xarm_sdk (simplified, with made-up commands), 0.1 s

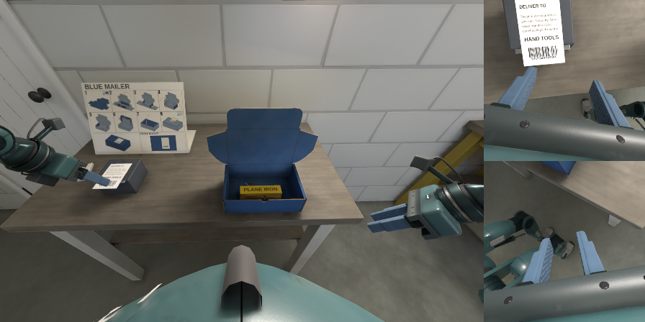R 304 -312 979, 19 49 -85, 69 -68 -24, 33. L 422 410 996, 37 -11 -92, -28 -96 0, 72. Base. Head 0 43. Camera 112 0 1350, 73 0 -68, 0 -100 0
right.set_servo_cartesian([304.2, -311.6, 979.2, -164.5, -28.0, 37.9])
right.set_gripper_position(258)
left.set_servo_cartesian([421.8, 409.5, 996.1, -179.9, -22.9, -16.1])
left.set_gripper_position(556)
base.move(0.0, 0.0, 0.0)
head.move(-0.1, 43.0)

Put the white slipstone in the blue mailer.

right.set_servo_cartesian([304.6, -311.6, 979.0, -164.5, -27.9, 37.9])
left.set_servo_cartesian([444.0, 463.7, 981.8, -179.7, -26.4, -6.1])
base.move(0.0, -0.1, 0.0)
head.move(0.0, 42.9)
